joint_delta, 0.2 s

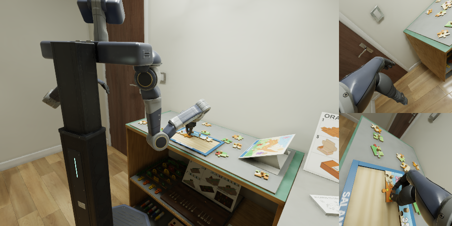R joints 73 13 -35 102 46 -101 -68, 382 -324 38, 2 1 -100, 73 69 2, 0, tips 16 35 124, 17 56 125, 7 45 63, -10 43 56, -22 42 51. L joints -88 -54 123 103 77 -91 -29, 401 410 193, 3 -2 -100, -91 42 -4, 96, tips 15 12 123, 21 -106 124, 4 -106 125, -13 -107 122, -28 -104 102. Torso joints 635. Base. Camera -618 -635 518, 86 39 -32, 42 -91 4

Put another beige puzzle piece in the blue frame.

R499507500493507493489499t502514495i502486495m500499500r500500500l500500500 B500500500
